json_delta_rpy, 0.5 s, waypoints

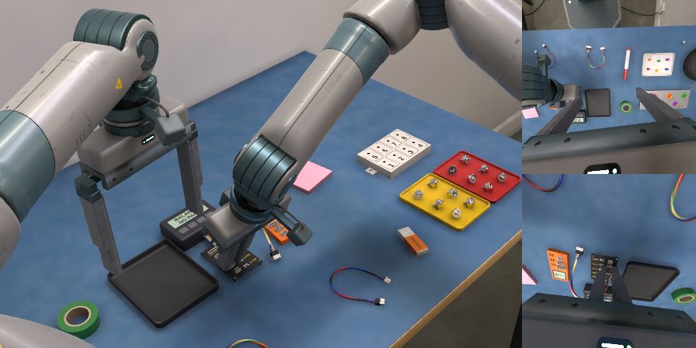R 646 -91 26, 41 -5 -91, 12 99 0, 14. L 598 73 229, 0 0 -100, 0 100 0, 128. Camera 57 438 791, 55 -58 -60, -75 -66 -6

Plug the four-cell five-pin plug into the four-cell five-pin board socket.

{"right": {"position": {"x": 1.1, "y": -0.4, "z": -8.4}, "rotation": {"roll": 0.2, "pitch": 0.7, "yaw": -0.1}, "grip": 0.00}, "left": {"position": {"x": 0.5, "y": -0.1, "z": -0.3}}}
